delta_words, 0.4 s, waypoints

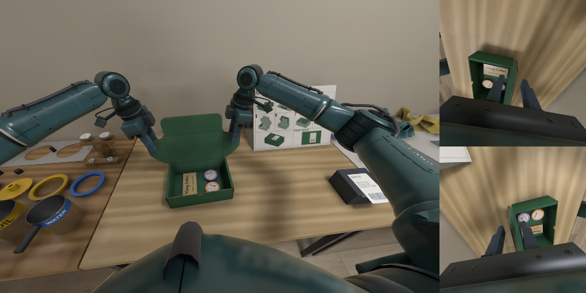R 47 344 428, -19 98 -4, 15 -1 -99, 35. L -230 343 380, 19 98 3, -15 0 99, 35. Base. Head -10 43. Camera 535, 0 68 73, 100 0 0

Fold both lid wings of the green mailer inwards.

R right 0 close 34 L right 0 tipaway 0 close 35 E501500
